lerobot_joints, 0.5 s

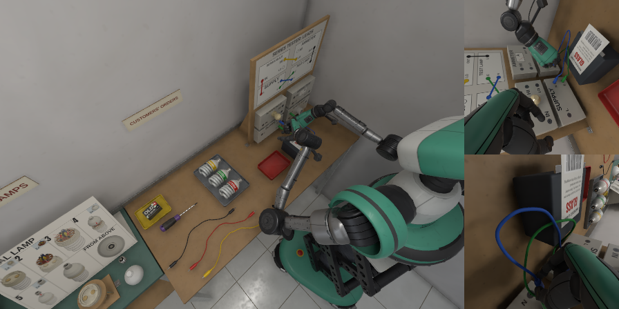R joints 43 12 -28 71 48 -64 -112, 643 -75 70, 76 -1 -65, -29 89 -35, 0, tips 11 36 123, 17 57 126, 6 45 63, -10 43 56, -22 42 51. L joints 34 34 -31 130 21 -86 -27, 495 140 237, 58 43 -69, -53 84 8, 14, tips 15 -26 124, 15 -68 125, 7 -43 74, -10 -40 66, -21 -39 60. Torso joints 292. Base. Camera 8 592 1053, 51 -21 -84, -44 -90 -4
{"right_j1.pos": 42.9, "right_j2.pos": 12.4, "right_j3.pos": -28.4, "right_j4.pos": 71.5, "right_j5.pos": 48.1, "right_j6.pos": -64.3, "right_j7.pos": -111.8, "right_grip.pos": 0, "right_thumb_x.pos": 10.5, "right_thumb_y.pos": 36.1, "right_thumb_z.pos": 122.9, "right_index_x.pos": 17.2, "right_index_y.pos": 57.1, "right_index_z.pos": 125.8, "right_middle_x.pos": 6.5, "right_middle_y.pos": 44.9, "right_middle_z.pos": 62.9, "right_ring_x.pos": -10.1, "right_ring_y.pos": 43.2, "right_ring_z.pos": 55.8, "right_little_x.pos": -21.9, "right_little_y.pos": 41.7, "right_little_z.pos": 51.1, "left_j1.pos": 34.3, "left_j2.pos": 33.8, "left_j3.pos": -31.5, "left_j4.pos": 130.0, "left_j5.pos": 20.6, "left_j6.pos": -85.8, "left_j7.pos": -27.4, "left_grip.pos": 15, "left_thumb_x.pos": 14.7, "left_thumb_y.pos": -26.5, "left_thumb_z.pos": 124.1, "left_index_x.pos": 15.0, "left_index_y.pos": -67.8, "left_index_z.pos": 125.4, "left_middle_x.pos": 6.6, "left_middle_y.pos": -43.3, "left_middle_z.pos": 74.1, "left_ring_x.pos": -9.9, "left_ring_y.pos": -40.0, "left_ring_z.pos": 66.1, "left_little_x.pos": -21.5, "left_little_y.pos": -38.6, "left_little_z.pos": 59.7, "t1.pos": 291.6, "forward.pos": 0.0, "left.pos": 0.0, "turn_left.pos": 0.0}

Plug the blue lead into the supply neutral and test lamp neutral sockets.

{"right_j1.pos": 42.9, "right_j2.pos": 12.2, "right_j3.pos": -28.2, "right_j4.pos": 68.6, "right_j5.pos": 48.9, "right_j6.pos": -62.9, "right_j7.pos": -114.0, "right_grip.pos": 0, "right_thumb_x.pos": 16.0, "right_thumb_y.pos": 48.1, "right_thumb_z.pos": 119.0, "right_index_x.pos": 19.1, "right_index_y.pos": 41.9, "right_index_z.pos": 119.7, "right_middle_x.pos": 6.5, "right_middle_y.pos": 44.9, "right_middle_z.pos": 62.9, "right_ring_x.pos": -10.3, "right_ring_y.pos": 43.5, "right_ring_z.pos": 55.6, "right_little_x.pos": -21.2, "right_little_y.pos": 40.8, "right_little_z.pos": 52.0, "left_j1.pos": 34.4, "left_j2.pos": 33.7, "left_j3.pos": -31.5, "left_j4.pos": 130.1, "left_j5.pos": 20.6, "left_j6.pos": -86.0, "left_j7.pos": -27.3, "left_grip.pos": 15, "left_thumb_x.pos": 14.8, "left_thumb_y.pos": -26.4, "left_thumb_z.pos": 124.1, "left_index_x.pos": 14.9, "left_index_y.pos": -67.8, "left_index_z.pos": 125.5, "left_middle_x.pos": 6.6, "left_middle_y.pos": -43.4, "left_middle_z.pos": 74.0, "left_ring_x.pos": -9.9, "left_ring_y.pos": -39.9, "left_ring_z.pos": 66.1, "left_little_x.pos": -21.0, "left_little_y.pos": -39.2, "left_little_z.pos": 59.3, "t1.pos": 291.1, "forward.pos": 0.7, "left.pos": 0.1, "turn_left.pos": 0.0}
